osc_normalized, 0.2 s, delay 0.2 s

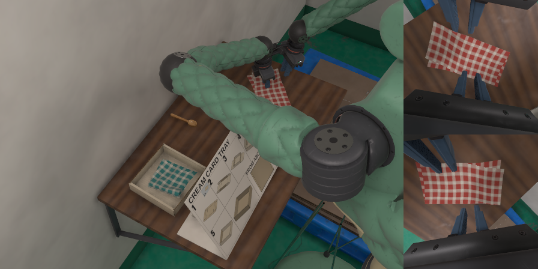R 660 -353 98, 8 12 -99, 95 -30 4, 18. L 667 -250 98, -7 -19 -98, -91 41 -1, 18. Base. Camera -150 799 1534, 45 -39 -81, -66 -75 -1

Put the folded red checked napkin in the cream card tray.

[-0.081, 0.032, 0.001, 0.030, 0.016, -0.187, 0.67, 0.049, -0.017, -0.004, -0.018, 0.029, -0.119, 0.67, 0.000, 0.000, 0.000]
